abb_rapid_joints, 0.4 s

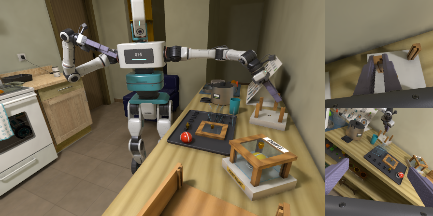R joints 62 45 -17 114 -59 83 -40, 372 -86 372, 0 92 -39, 94 14 33, 128. L joints 122 94 -119 80 -125 69 57, 405 791 118, 27 58 -77, 91 -42 0, 15. Torso joints 375. Base. Camera 1303 362 446, -90 -17 -39, -16 98 -6
T_ROB_R: MoveAbsJ [61.7,44.9,-17.2,113.9,-59.0,83.2,-40.1], vmax, fine, tool0;
T_ROB_R: g_MoveTo 128.0;
T_ROB_L: MoveAbsJ [122.0,94.4,-119.4,80.2,-125.1,68.5,57.0], vmax, fine, tool0;
T_ROB_L: g_MoveTo 15.4;
Set_torso [374.8];
Set_base [0.0,0.0,0.0];

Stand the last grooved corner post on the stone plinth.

T_ROB_R: MoveAbsJ [61.7,44.9,-17.2,113.9,-59.0,83.2,-40.0], vmax, fine, tool0;
T_ROB_L: MoveAbsJ [120.0,91.9,-121.9,70.6,-120.8,60.3,51.5], vmax, fine, tool0;
T_ROB_L: g_MoveTo 0.5;
Set_base [0.1,0.0,0.0];
